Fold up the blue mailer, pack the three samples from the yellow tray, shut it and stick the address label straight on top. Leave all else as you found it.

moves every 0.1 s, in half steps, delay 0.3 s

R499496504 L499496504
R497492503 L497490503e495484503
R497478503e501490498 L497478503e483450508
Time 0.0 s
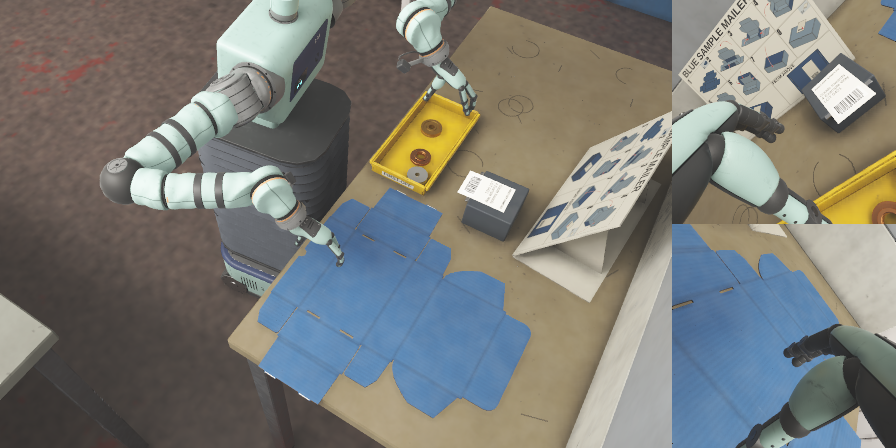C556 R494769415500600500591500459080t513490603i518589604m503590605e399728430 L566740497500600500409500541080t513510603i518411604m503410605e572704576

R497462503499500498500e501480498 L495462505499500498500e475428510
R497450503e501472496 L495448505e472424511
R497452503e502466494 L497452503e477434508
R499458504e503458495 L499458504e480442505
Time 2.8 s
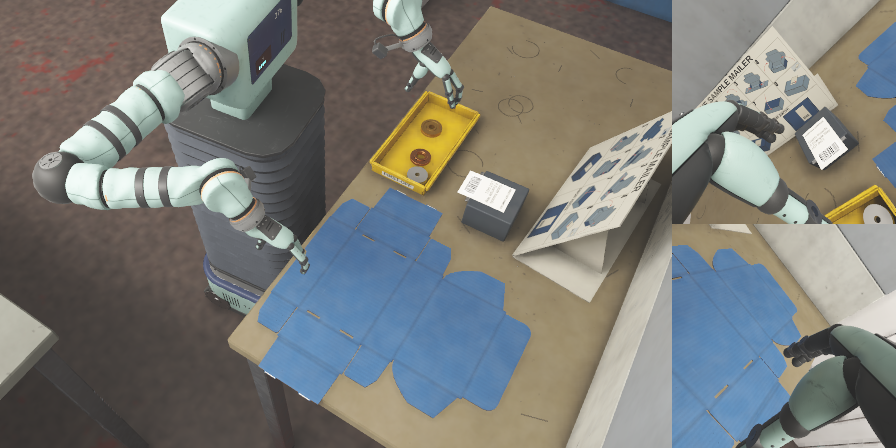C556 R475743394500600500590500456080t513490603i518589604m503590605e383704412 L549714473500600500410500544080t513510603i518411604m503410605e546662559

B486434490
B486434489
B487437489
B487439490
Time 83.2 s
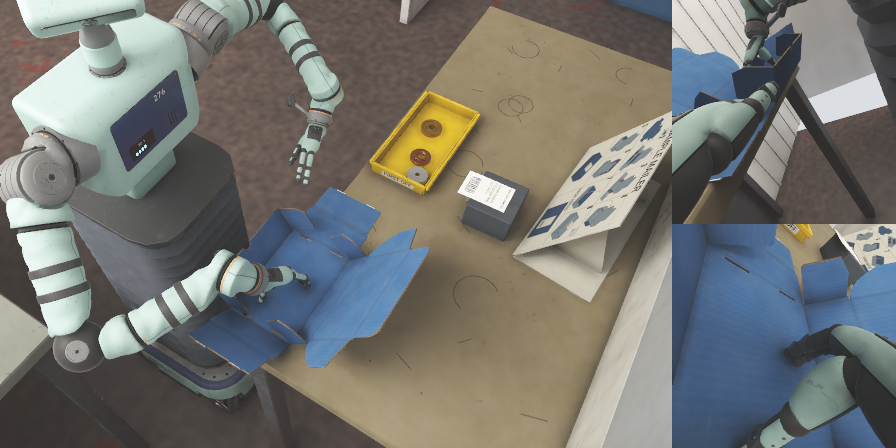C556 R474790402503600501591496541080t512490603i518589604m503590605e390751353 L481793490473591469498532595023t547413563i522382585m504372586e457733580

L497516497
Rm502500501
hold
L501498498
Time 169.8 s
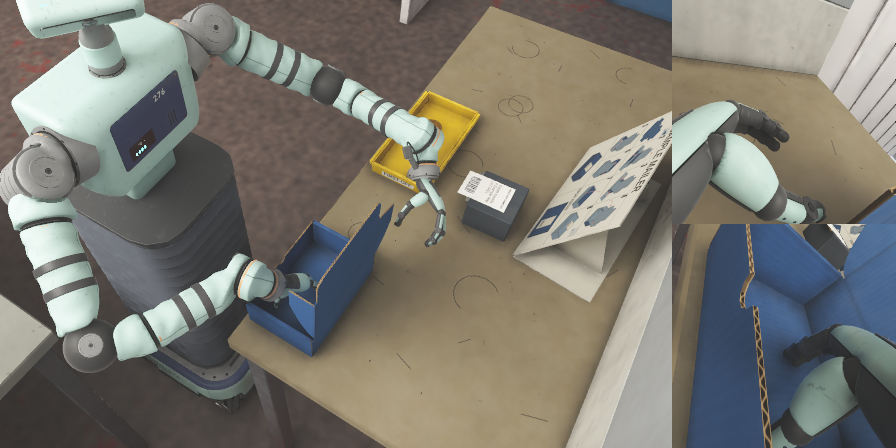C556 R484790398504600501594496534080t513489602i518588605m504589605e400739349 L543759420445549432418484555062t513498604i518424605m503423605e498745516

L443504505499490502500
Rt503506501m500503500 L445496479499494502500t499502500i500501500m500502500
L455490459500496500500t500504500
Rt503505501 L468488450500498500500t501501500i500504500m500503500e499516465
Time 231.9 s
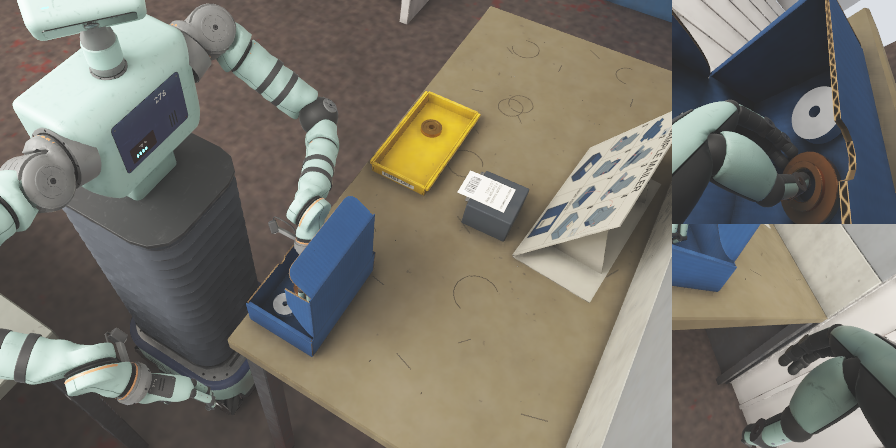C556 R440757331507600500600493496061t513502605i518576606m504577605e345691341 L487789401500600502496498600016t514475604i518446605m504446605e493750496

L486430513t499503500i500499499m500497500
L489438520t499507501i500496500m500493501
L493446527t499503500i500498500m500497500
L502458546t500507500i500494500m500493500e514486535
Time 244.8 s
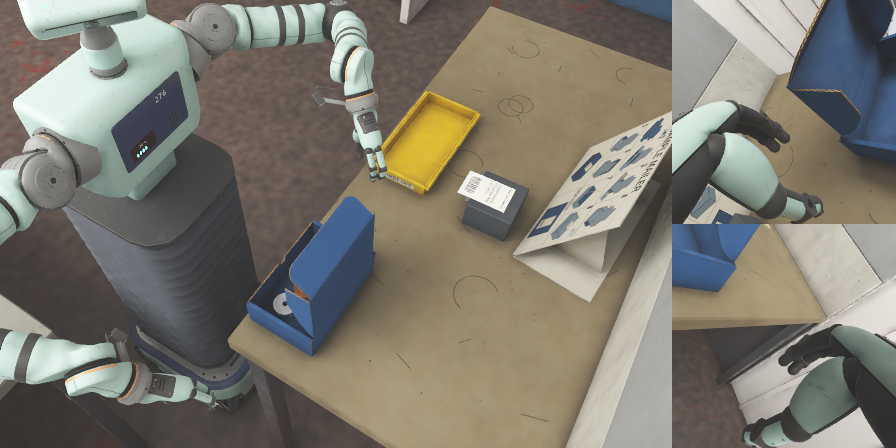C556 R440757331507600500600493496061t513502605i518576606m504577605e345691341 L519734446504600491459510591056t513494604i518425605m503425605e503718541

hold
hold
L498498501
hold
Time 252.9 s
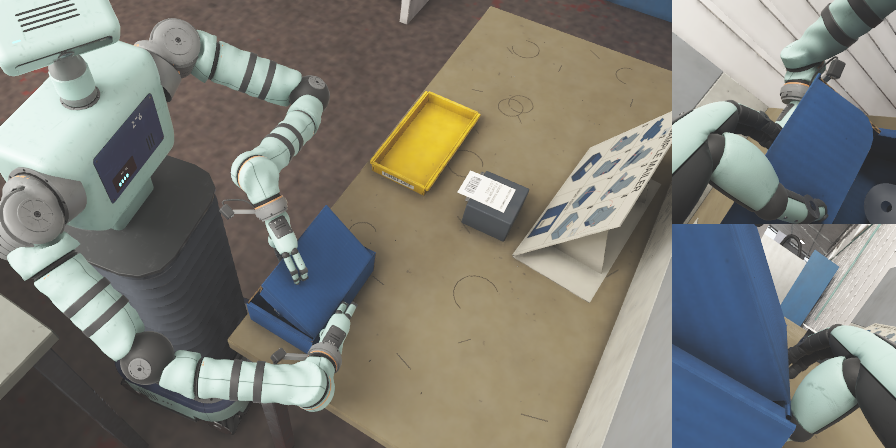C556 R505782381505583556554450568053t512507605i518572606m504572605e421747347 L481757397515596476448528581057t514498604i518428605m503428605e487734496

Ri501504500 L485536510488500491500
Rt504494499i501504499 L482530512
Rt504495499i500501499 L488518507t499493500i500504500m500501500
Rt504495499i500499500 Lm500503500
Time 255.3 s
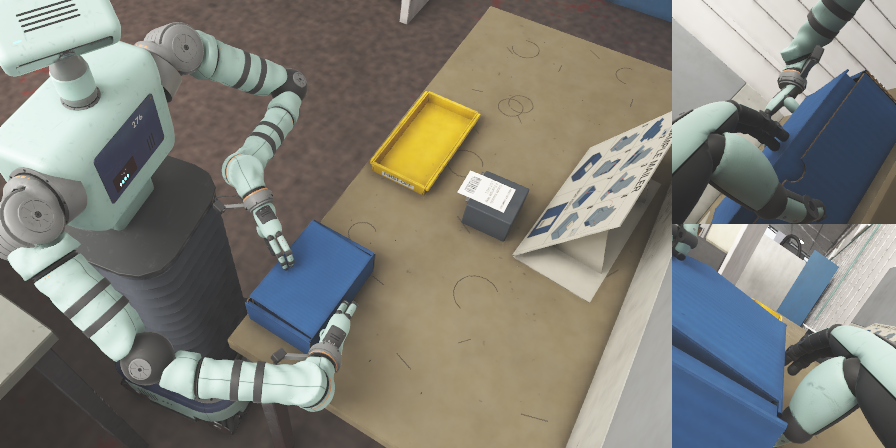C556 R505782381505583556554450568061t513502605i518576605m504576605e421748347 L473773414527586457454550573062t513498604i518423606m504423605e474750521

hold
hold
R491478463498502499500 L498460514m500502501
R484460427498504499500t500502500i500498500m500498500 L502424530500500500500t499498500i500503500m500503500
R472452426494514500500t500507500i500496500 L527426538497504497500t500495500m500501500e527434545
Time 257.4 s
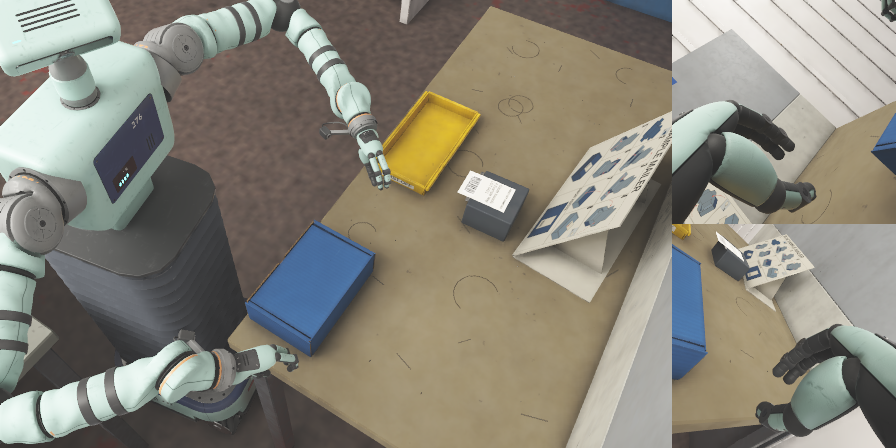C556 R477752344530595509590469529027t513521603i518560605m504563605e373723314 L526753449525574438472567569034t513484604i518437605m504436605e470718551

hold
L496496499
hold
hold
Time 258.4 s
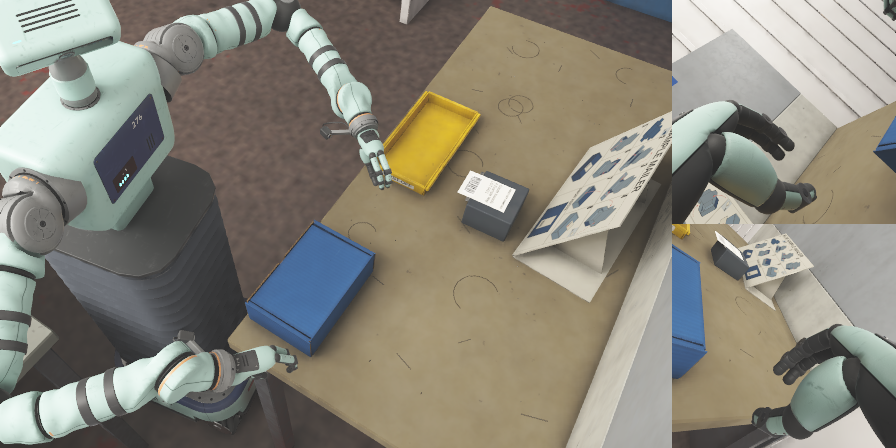C556 R477752344530595509591469529035t513516604i518563606m504563605e373723314 L526752449525574438471567569035t513485605i518436605m504437605e470718551

hold
Li499497499
Lm501500495
hold
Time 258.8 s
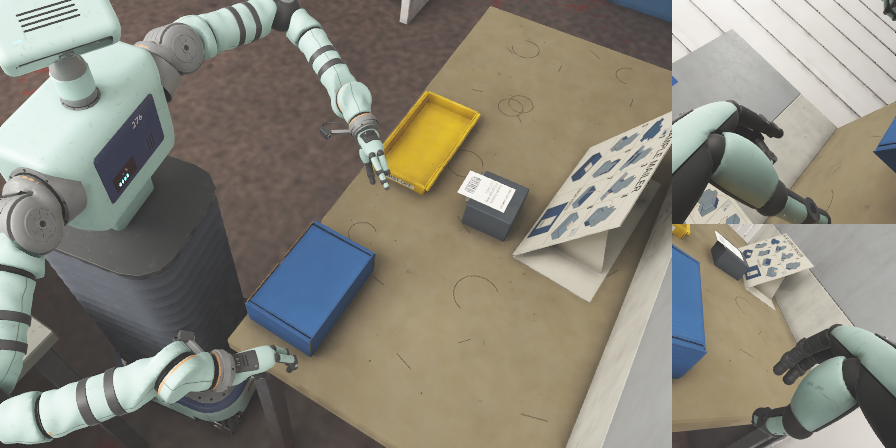C556 R477752344530595509591469529035t513516604i518563606m504563605e373723314 L526752449525574438471567569053t513505605i514414605m505463574e470718551

Lm500499497
L504498507498496499500t500498501i500502501
L515498523495490497500m500500499
L522498533495484495500t500496501i500504501
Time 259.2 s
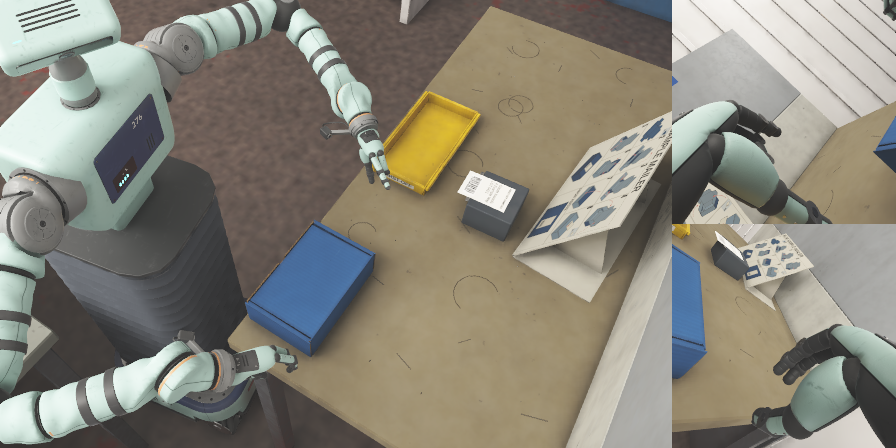C556 R477752344530595509591469529035t513516604i518563606m504563605e373723314 L526752449525574438471567569060t513510603i513411604m505464564e470718551

L524500535495480495500t500495501i500504501
L524500535493480494500t500482503i500517503m500500498
L526498536493482494500t500496500i500504500m500500501
L526498536495482495500t500491501i500509501m500500499
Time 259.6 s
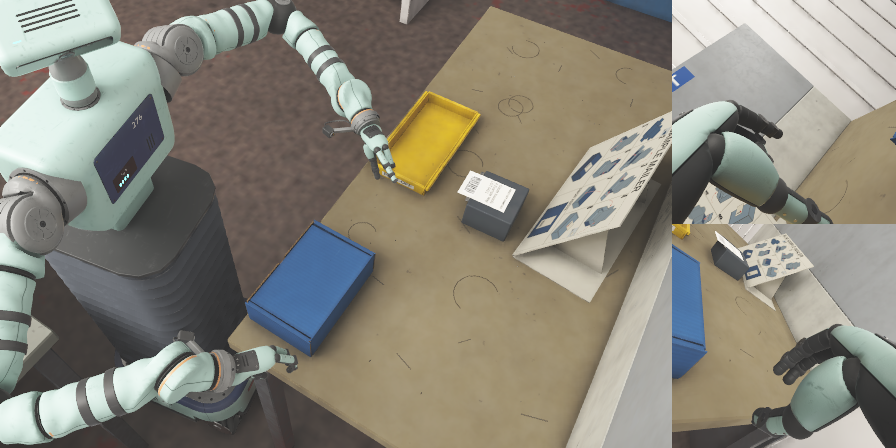C556 R477752344530595509591469529035t513516604i518563606m504563605e373723314 L531752454533572439467569564055t513507604i513415605m505463562e467722552

L526500536495480495500t500506498i500494498m500500501
L524500533493480496500t500501499i500500499
L524500533493480494500t500501499
L524500535495480495500t500497500i500503500
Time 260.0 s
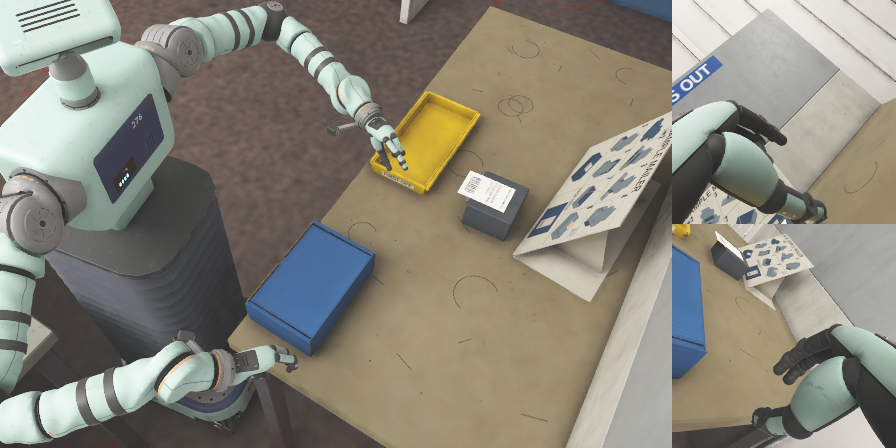C556 R477752344530595509591469529035t513516604i518563606m504563605e373723314 L537753462544568441461573556040t513497606i513425607m505463562e462728554

L526500536495480495500t500496500i500504500
L524500533493482494500t500496500i500504500
L524498533493482494500i500504500
L526498534495480495500t500493500i500504500
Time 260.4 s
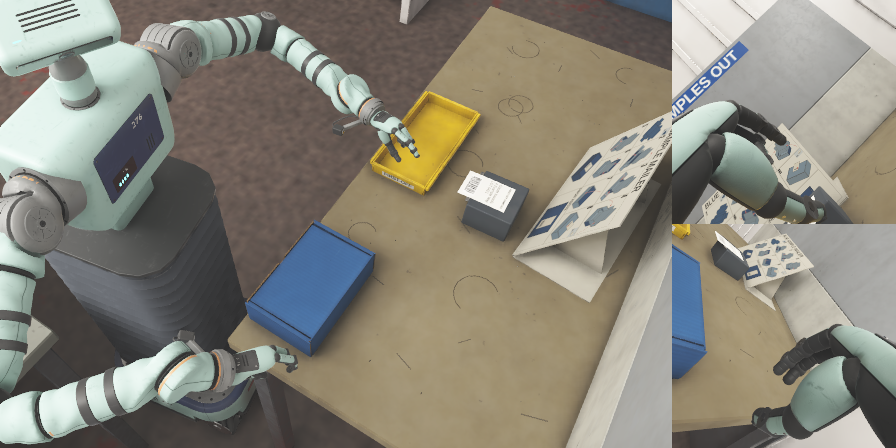C556 R477752344530595509591469529035t513516604i518563606m504563605e373723314 L542753469553564445457576548042t513498605i513424605m505463562e457736554

L524498533495480495500t500497500i500504500
L524500533495480495500t500493500i500504500
L526500534495480495500t500498500i500505500
L520498526495486497500t500497500i500505500
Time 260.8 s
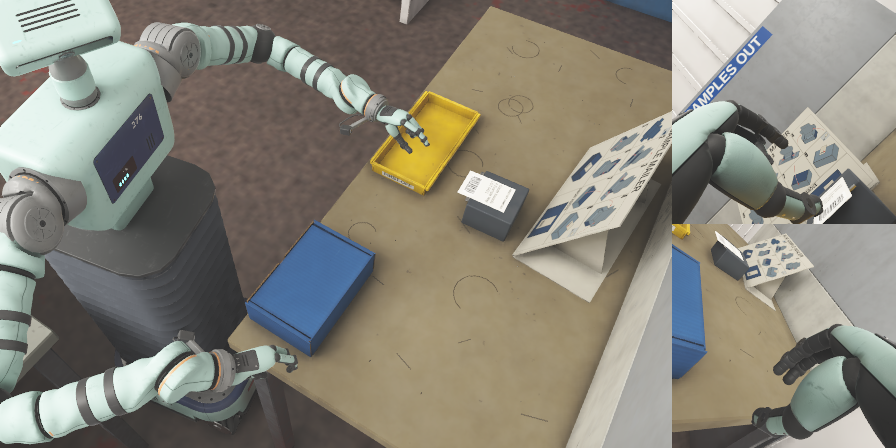C556 R477752344530595509591469529035t513516604i518563606m504563605e373723314 L549753476563560450454580538035t513494605i513429606m505463562e454743552

L507498512t500497500
Lt500496500
L498498501500498500500i500505499
Lt501488498i501514497m500500498
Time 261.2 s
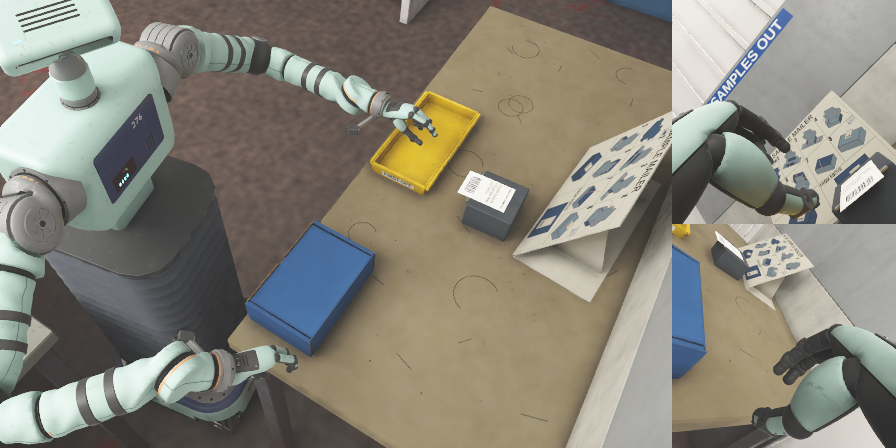C556 R477752344530595509591469529035t513516604i518563606m504563605e373723314 L555753484571556457452583529027t513489605i513435606m505463562e452750549

Lt500499500i499500500m499500500
L511514490t500499500i500499501m500500501
L535548476t499503500i499494501m500500501
L553570464t499500500i500499500
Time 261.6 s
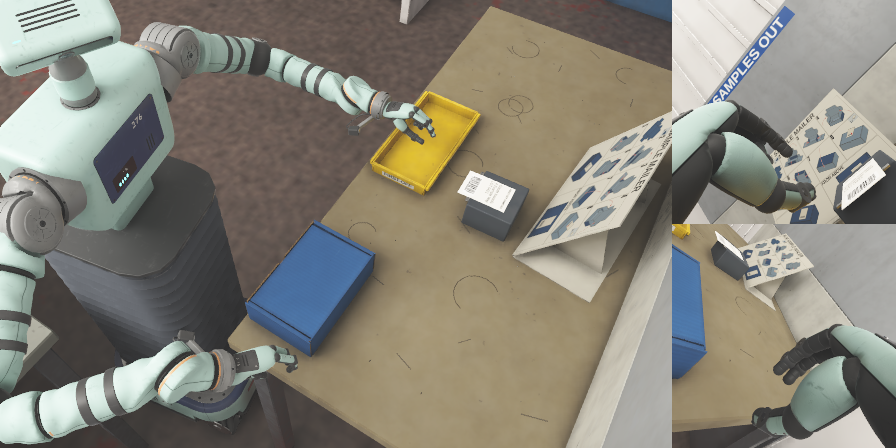C556 R477752344530595509591469529035t513516604i518563606m504563605e373723314 L555753484571556457452583528015t513481604i514444604m505463561e451751548

L561574458t500499500
L561562458i500501500
L558538460t500494499i500505499m500500498
L555518463t500499500i500501500m500500501
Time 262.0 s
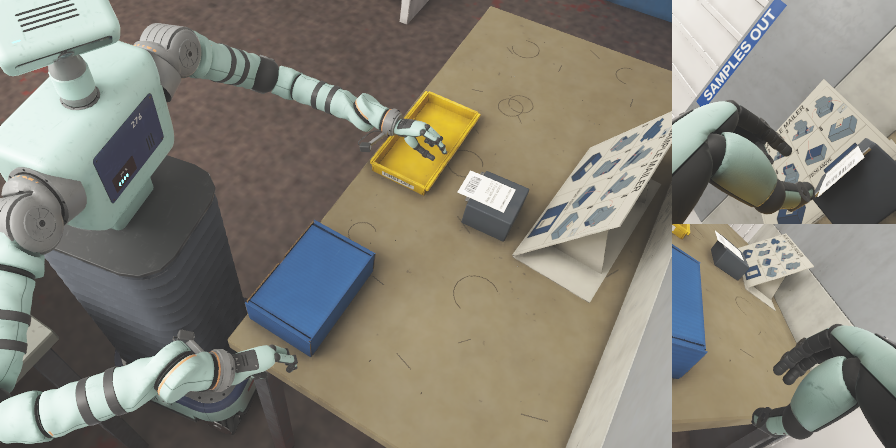C556 R477752344530595509591469529035t513516604i518563606m504563605e373723314 L564765478571556457452583528019t513483604i513439605m505463562e456756539

L550504468t500496500i500503500m500500499
L535498478t500500501i500500501m500500501e534486449
R498496501 L515496491t500498500i500502500
Lt500501500i499500500
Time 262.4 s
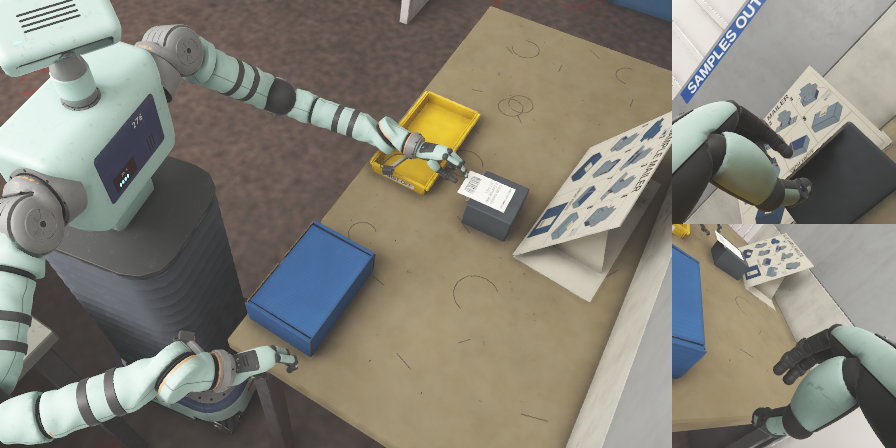C556 R477752344530595509591469529035t513516604i518563606m504563605e373723314 L577773469571556457452583528014t513480604i513442605m505464562e466758521

hold
Lt500495500i500504500
Lt500495500
Li501505500
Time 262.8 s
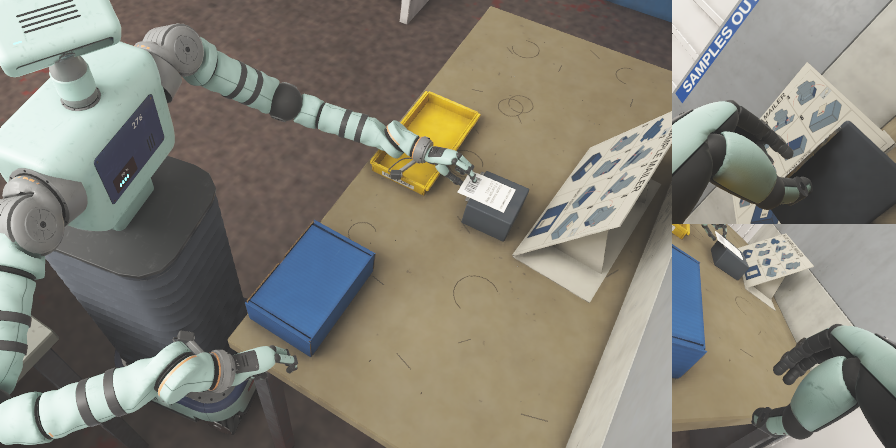C556 R477752343530595509591469529035t513516604i518563606m504563605e373723314 L580773467571556457452583528013t513479604i513442605m505464562e470756514

Lt500496500i500505500
Lt500496500i500505500
Lt500496500i500505500
Lt500496500i501505500
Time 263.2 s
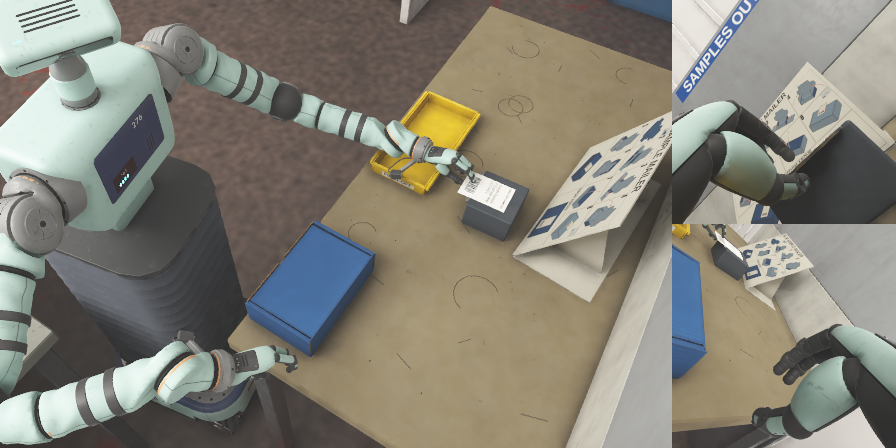C556 R477752344530595509591469529035t513516604i518563606m504563605e373723314 L580773467571556457452583528007t513475604i513446605m505464562e470756514

Lt500496500i501505500
Lt500496500i501505500
Lt500495500i500502500
Lt500494500i500500499
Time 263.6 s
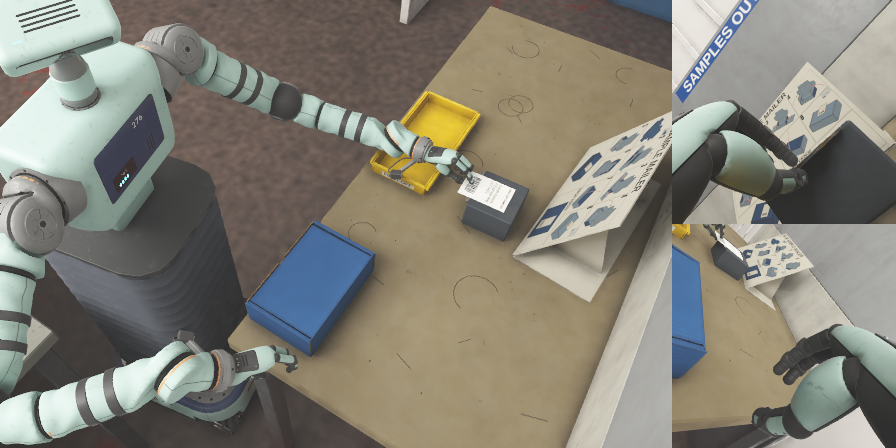C556 R477752344530595509591469529035t513516604i518563606m504563605e373723314 L580773467571556457452583528000t513470605i514452606m505464562e470756514

Lt500496498i501506498
Lt500493497i501511497m500500498
Lm500500497
hold
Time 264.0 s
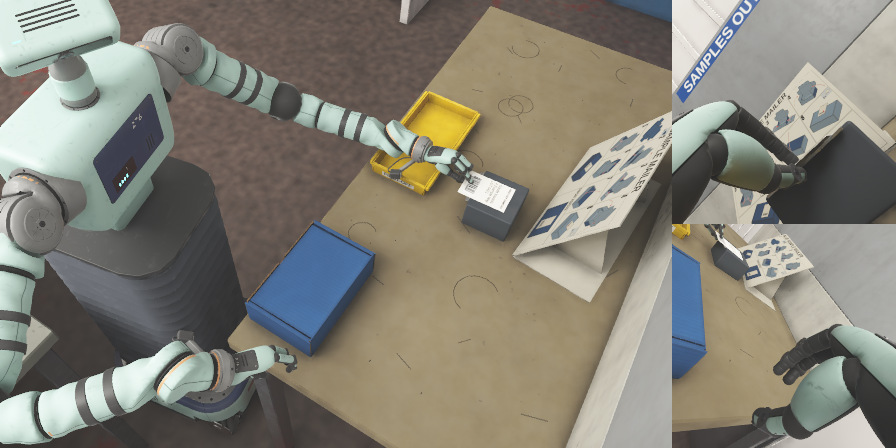C556 R477752344530595509591469529035t513516604i518563606m504563605e373723314 L580773468571556457452583528000t513467605i514453606m505464562e470756515

Lm500500497
hold
Lm500500497
hold
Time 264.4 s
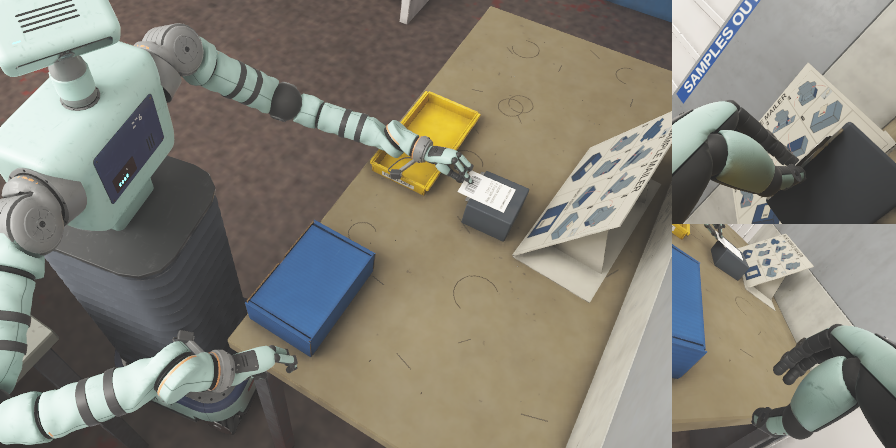C556 R477752343530595509591469529035t513516604i518563606m504563605e373723314 L580773467571556457452583528000t513467604i514455606m505463560e470756514

R504496501499500502500t500503500i500498500 L495488503
R510494501t500507499i500495499m500498500 L490468508m500500498
R516494502498498501500t500502500i500498500m499500500 L482448514
R516490502498496501500t500509499i500494499m500496500 L470430519t501495498i501505498m500499498
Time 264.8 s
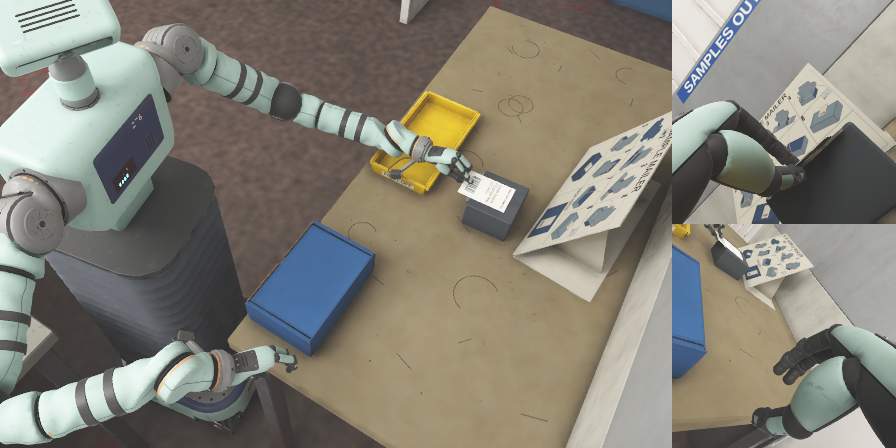C556 R477752343530595509591469529035t513516604i518563606m504563605e373723314 L580773467571556457452583528000t513467604i514456606m505463557e470756514

R514490502499496502500t500500501i500499500m500498500 L463422521
R516492500499496502500t500504500i500496500 L455416527
R519494499499496502500t501511497i500492498m500495499 L444418533
R519494499498496501500t500501500i499500500m500499500 L433426536
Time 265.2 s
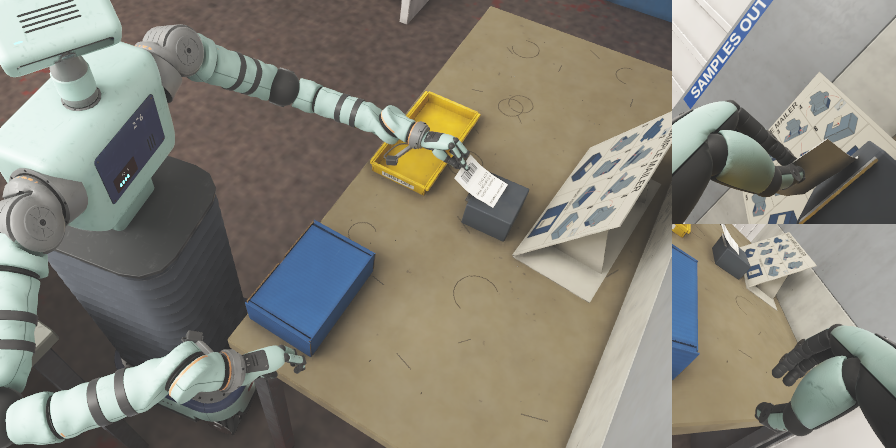C556 R481751343528596509591471531024t513522604i518558605m504561605e377723314 L576761470571556458451583528000t512467604i514458605m505463554e469754525

R516492500498496501500t500506499i500497500m500497500 L424438521500502500500
R516492500t499494502i500504502 L418450491502502501500
R516492500500498500500t500499500i501500500m500499500 L421464456503502503500
R517492498499496502500t500507498i500495498m500497499 L435480427503502505500
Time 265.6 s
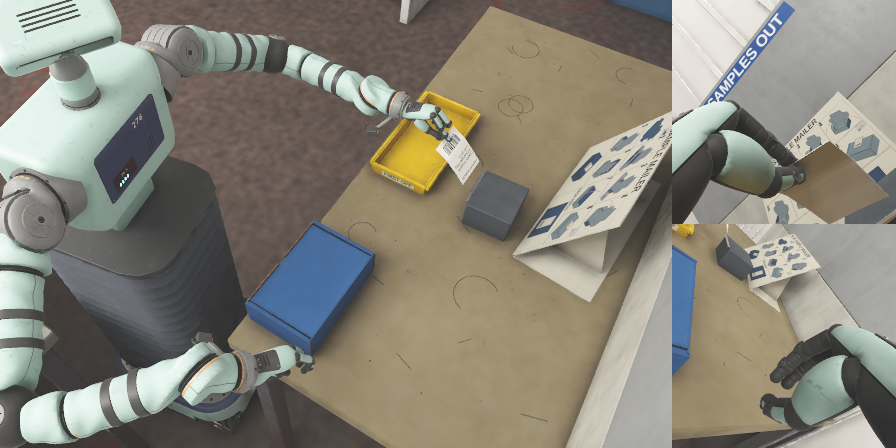C556 R485750343526596509590472534014t513528603i518553604m504558605e382723314 L565746476571556458451583528000t513468604i514459605m505462554e463744544

R518494496499496502500t500499500i500499500m500499500 L443490412502504507500t502493498i500502499e524500480
R519494497499496502500t500505499i499496500m500499500 L446492409504504507500e531504469
R516494500t500497502i500502501 L446492409505502505500e532512459
R516492500498498501500t500502500i500498500m500499500 L443492410503502505500
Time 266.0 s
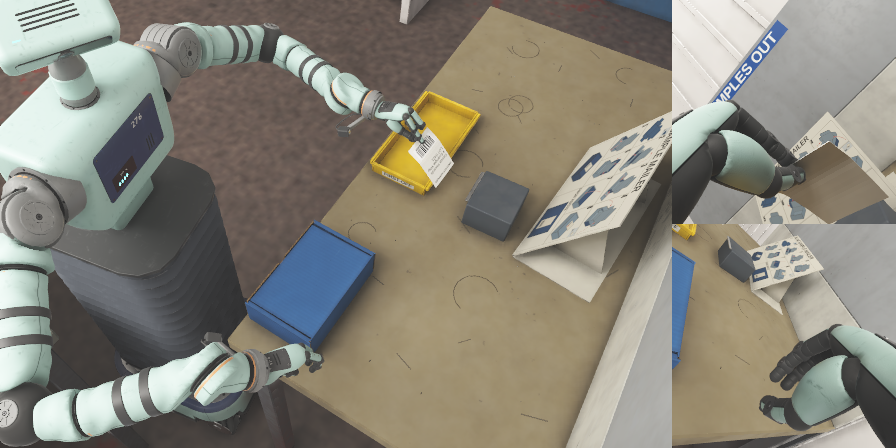C556 R489749343524597510589474537012t513529603i518552604m504556604e387723315 L547739466569559458449581530000t513468604i514459605m505462554e460741550

R515490500498496501500t501512496i500491497m500495499 L441492410502504507500
R516492502t500499500i500499500m500496500 L443494410504504507500
R516494500499496502500t500498502i500500501m500497501 L445494411505502505500e529526421
R517494498t500496501i500502501m500501500 L445494411505502505500e527526414
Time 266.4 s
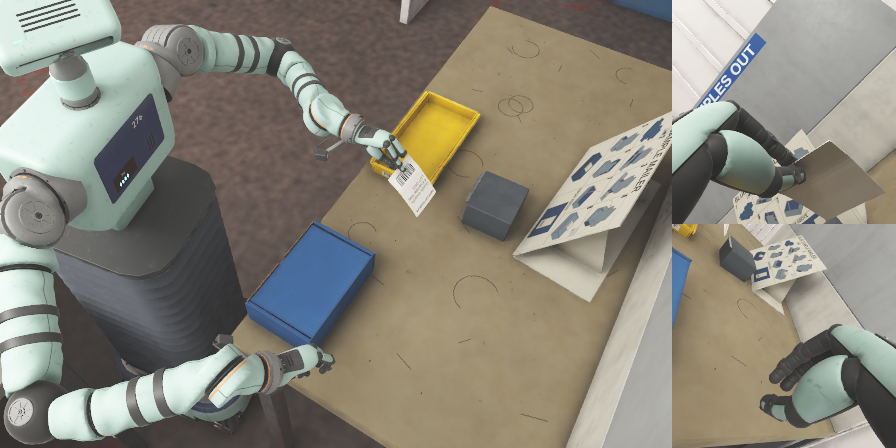C556 R494748342522597509589476539011t513529604i518552605m504555605e392723316 L535738446565564459446577533000t513468604i514459605m505462554e466744541

R519492499500496500500t501511497i500493498m500497499 L444492408504502507500e521526406
R516492500498496501500t499500500i500499500m500499500 L445492411502502507500e514524400
R516490502498496501500t501508497i500495498m500497499 L445492411503502505500e506520400
R516492500t499496502i500502501m500500501 L443492410505502505500e501516397
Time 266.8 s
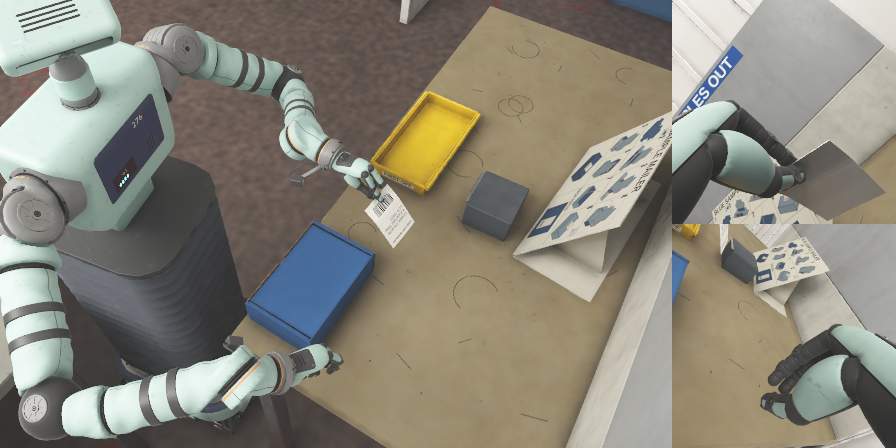C556 R498747342521597510588477542007t513531604i518549605m504552605e397723318 L523738425562568460443573537000t513468604i514459605m505462554e472750523

R518492501499498502500t500499502i500499501m500497501 L443492410504502507500e495510395
R518494503499496502500 L445494413502502507500e490506398
R512492501t500503500i500497500m500495500 L458494433503502505500
Rt500504500i500496500m500495500 L479494472
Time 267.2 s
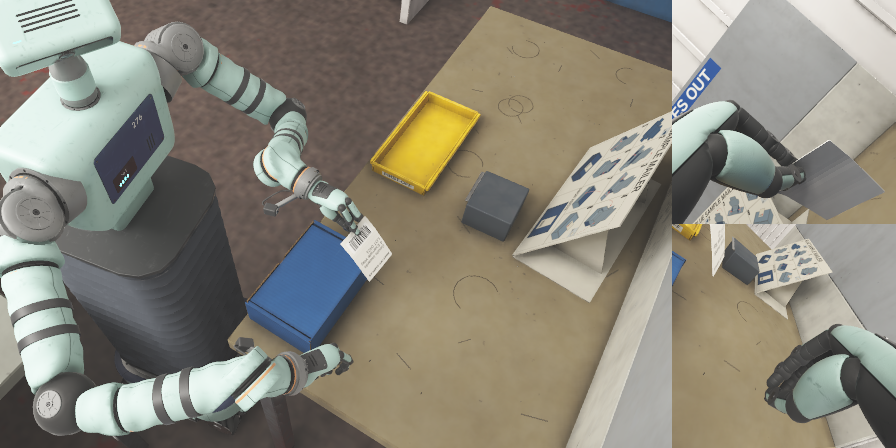C556 R502746342519598510587479544001t513534603i518546604m504550605e402722319 L511737405558572462440569540000t513468604i514459605m505462554e474755501

Ri500496500 L492496498
R498496506t501512495i499492497m500496498
Rt503527486i498482491m500491495
Rt503521491i499487494m500494497
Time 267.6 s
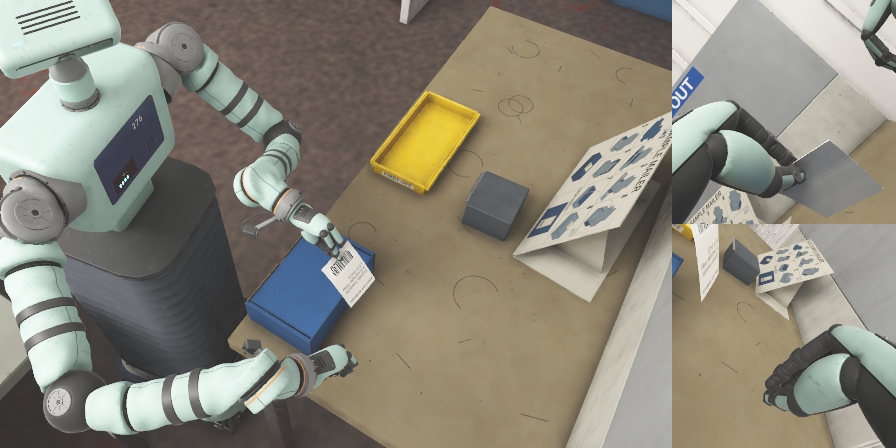C556 R504746341518598510586479546000t513535605i518545606m504544605e406722321 L504737393555574463438567541000t513467604i514459605m505462554e471756484

Rt502511496i499492497m500497499
R499498502t501500500i499499500m501501500 L501498502
Rt501499500i499500500 Lt503493498i500502499
R499496502
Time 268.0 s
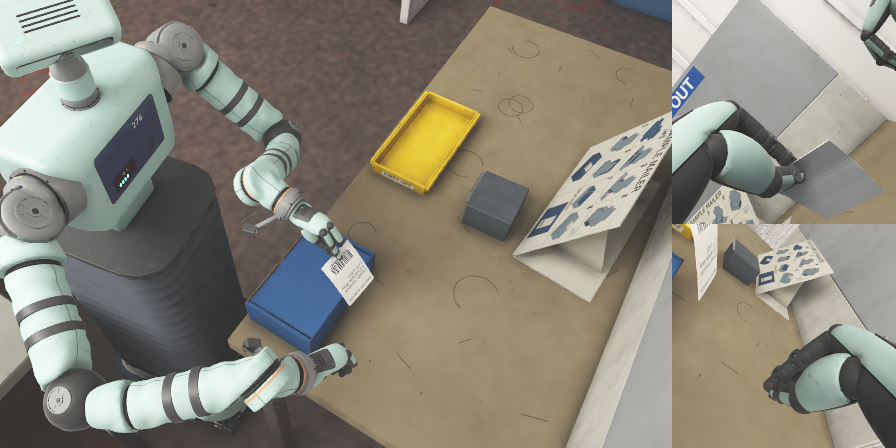C556 R504746342518598510586479546000t511541603i519542605m503542605e406722321 L504737394555574463438567541000t513467604i514459605m505462554e471756485

Rm500499500
R499496504 L499496504
B499500500
B492501501
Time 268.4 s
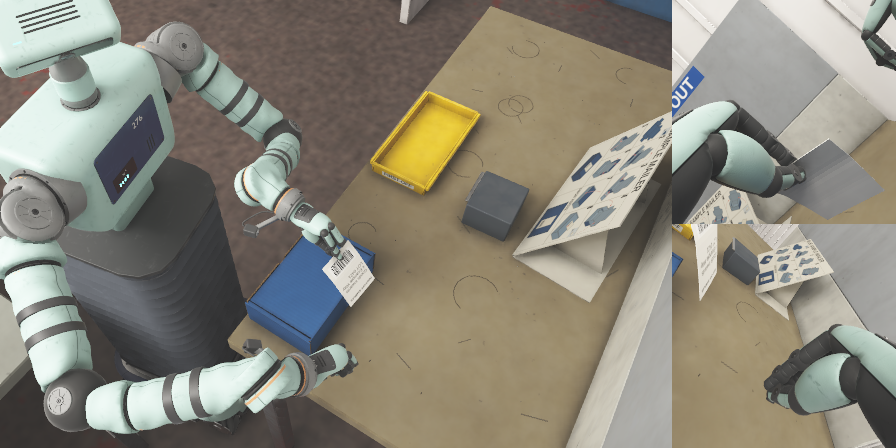C556 R505746341518598510586479546000t512538604i519544606m504544605e406722321 L505737394555574463438567541000t513467604i514459605m505462554e472756485

B478504502
B463506502
B453508503
B448509504
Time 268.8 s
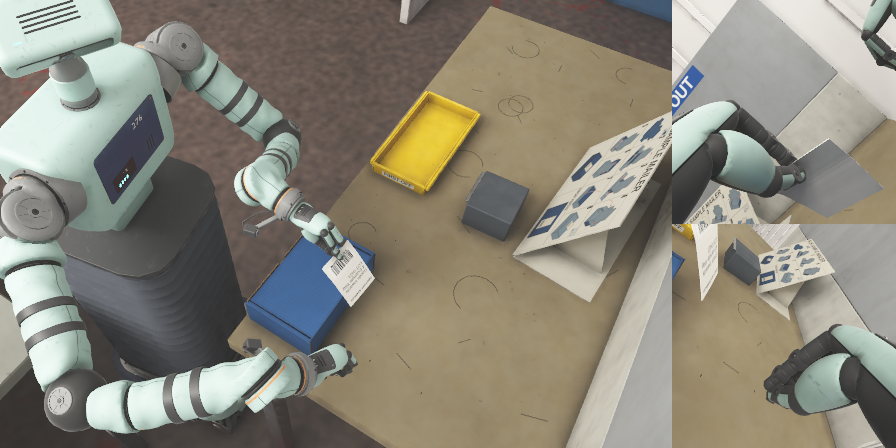C556 R504747342518598510586479546000t512538604i519544606m503543605e405722322 L504738394555575463438566541000t513467604i514459605m505462554e470756486

B447509504
B453508504
B464506503
B478504501
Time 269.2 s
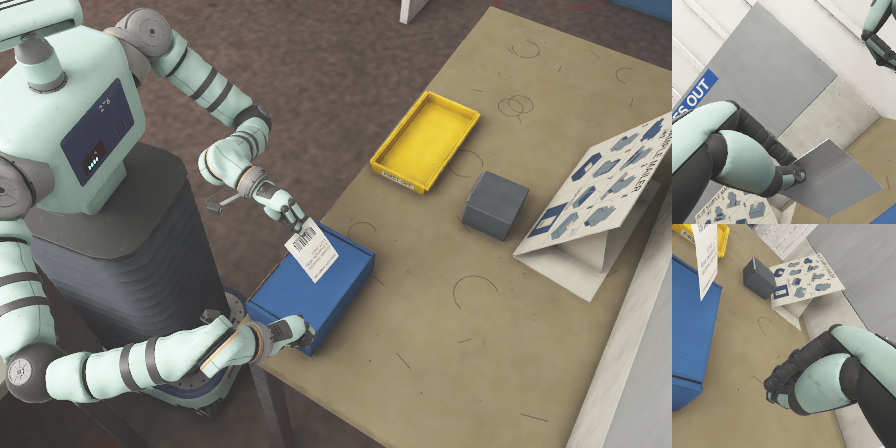C556 R487745354519598510586479547000t512538604i519544606m503543605e389721331 L486736406556574463438567541000t513467604i514459605m505462554e453756497

Rt500502499
hold
hold
hold
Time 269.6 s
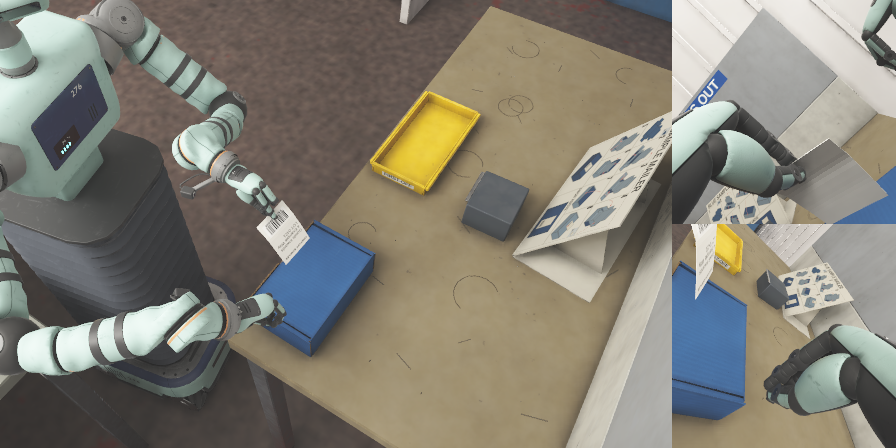C556 R473745364519598510586479547000t512538604i519544606m503543605e377722341 L472736416556574463438567540000t513467604i514459605m505462554e439756506

hold
hold
hold
hold
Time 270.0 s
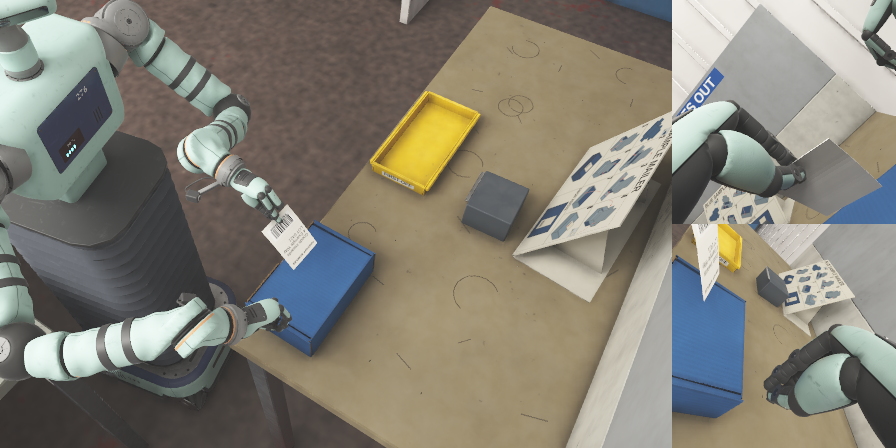C556 R476746363518598510586479547000t511538603i519544606m503543605e377722341 L475737415556575464437567540000t513467604i514459605m505462554e439756506

hold
R500528500 L500528500
R496552501 L496552499500502500500
R493538502 L496538499
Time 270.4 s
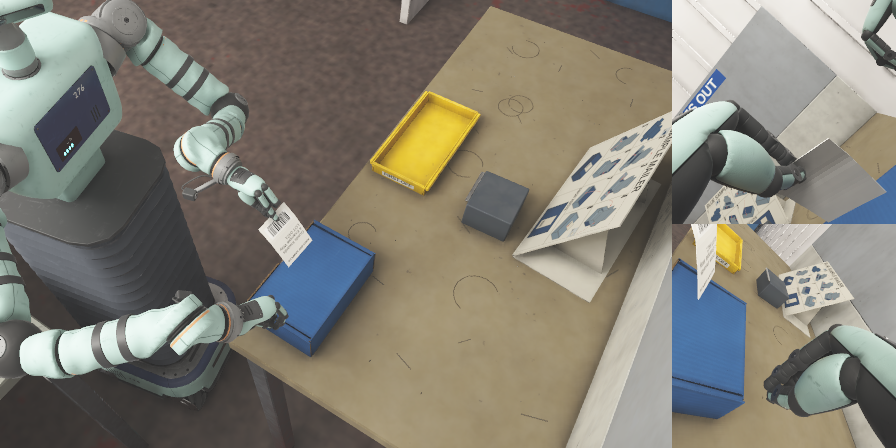C556 R475746363518598510586479547000t511538603i519544606m503543605e377722341 L474737415556574464437567540000t513467604i514459605m505462554e439756506

hold
R499498504 L499498504
hold
hold
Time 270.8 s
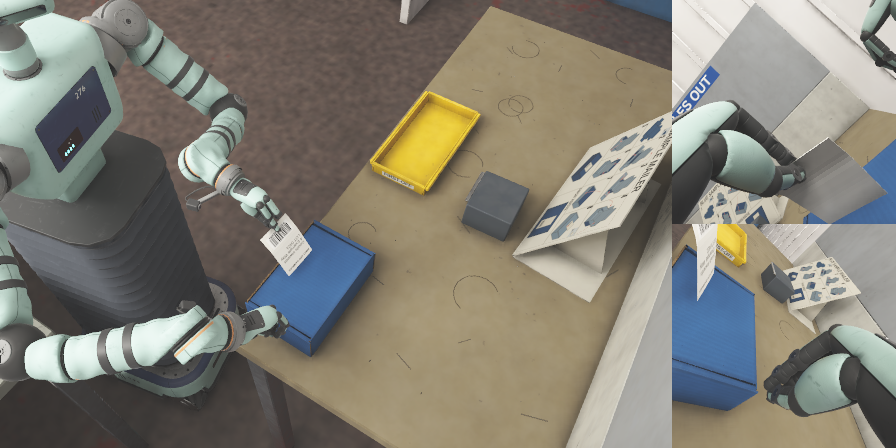C556 R474754363518598510586479547000t511538603i519544606m503543605e376726341 L474745414556574463438567541000t513467604i514459605m505462554e437758508

hold
hold
R497494505 L497494503
hold
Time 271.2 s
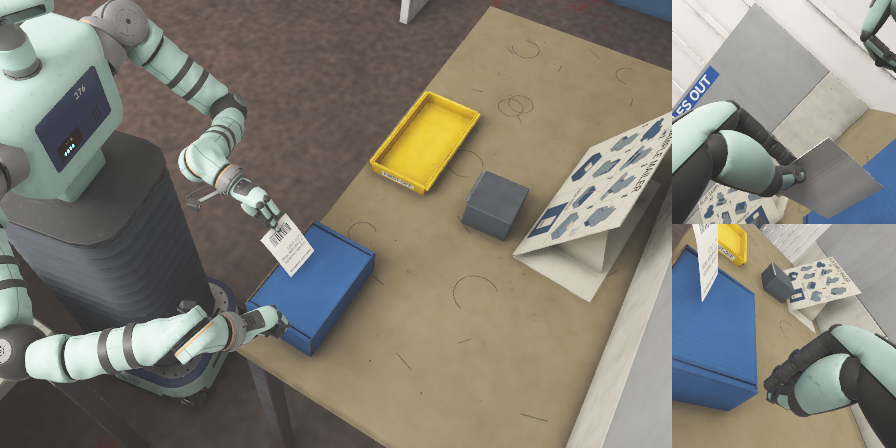C556 R475754363518598510586479547000t511538603i519544606m503543605e376726341 L474745414556575463438567541000t513467604i514458605m505462554e437758508

R499496504 L499496504
hold
hold
L526500486495496503500e511486489
L554504469493492504500e517476476
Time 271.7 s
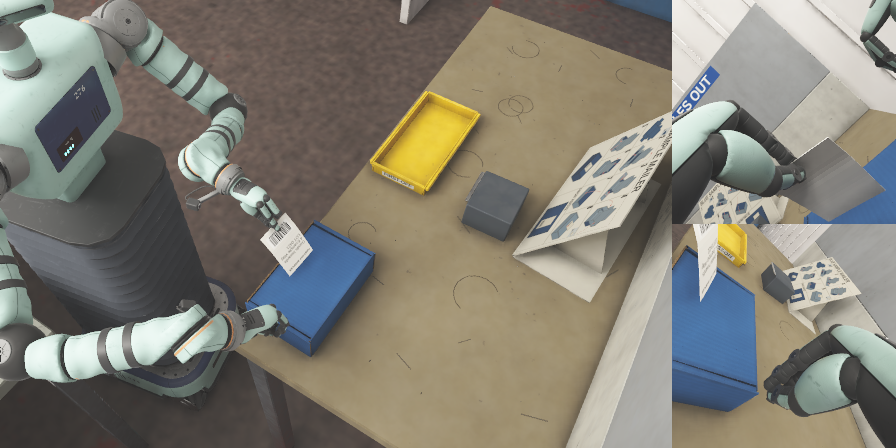C556 R474754363518598510586479547000t511538603i519544606m503543605e376726341 L474744414556574463438567541000t513467604i514458605m505462554e437758508

L566506464490492506500e516476469
Rt500501499 L563506465490492506500t502493498e515476469
L553510473491494504500
L541514480493496502500
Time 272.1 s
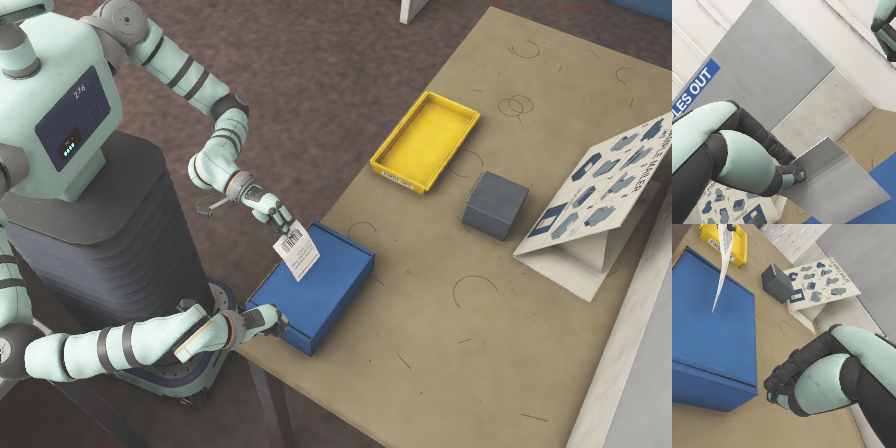C556 R474754363518598510586479547000t511538603i519544606m503543605e376726341 L481745410555574463435567536000t513467604i514458605m505462554e439756506

L521518491496498501500
R500496506 L502520501
R513502520 L485524510497500497500
R526508536 L475528518494500492500
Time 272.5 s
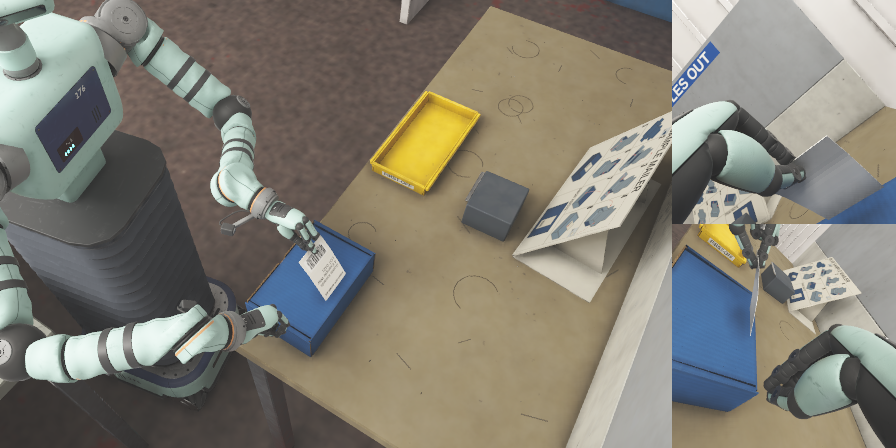C556 R475754363518598510586479547000t511537603i519543605m503543605e376726341 L492749403555574461431566530000t513467604i514458605m505462554e441752500

R530510541 L471532523492500490500
R532510542 L472534521492500490500e481526526
R532510542t501502500 L475538518494500490500e482522522
R533510540 L477540515494500490500e480522520
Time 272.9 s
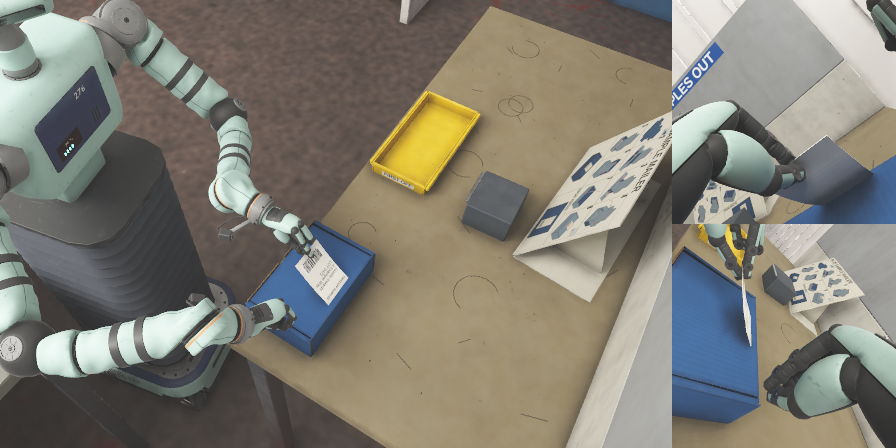C556 R478755367518598510586479547000t511537603i519543605m503543605e379727343 L490754405557571459433569528000t513466604i514458605m505462554e438756502

R531510539 L482542512494500492500e479520515
R529510539 L487540511494500492500e482518512
R518504525 L492524508495500495500e490510506
L497506505
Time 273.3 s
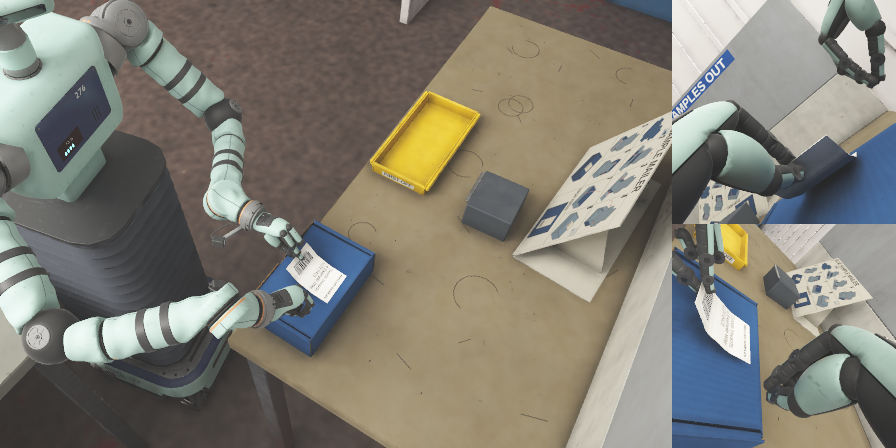C556 R486759376518598510586479547000t511537604i519543605m503543605e387728349 L484764409563564455439576524000t513466604i514458605m505462554e434762507

L498498501
hold
R497496503
hold
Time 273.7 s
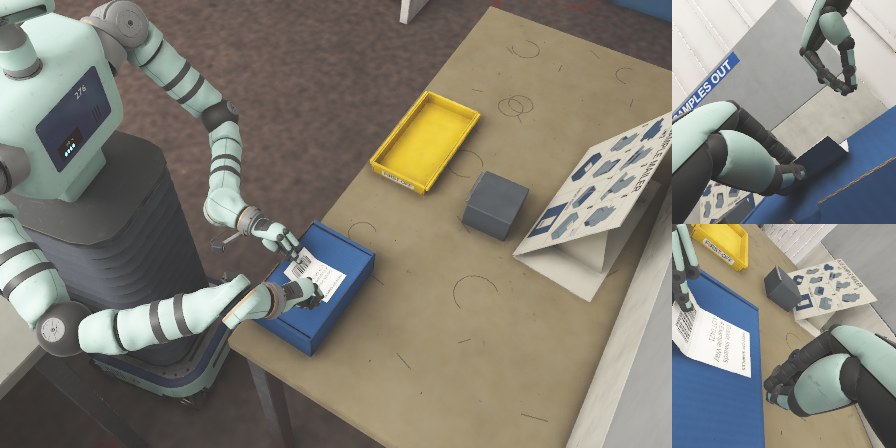C556 R490760380518598510586479547000t511537604i519543605m503543605e391729353 L483768410564561454442578522000t514466604i514458605m505462554e431764509

R509502521
R529510555
R542516577
R543520580
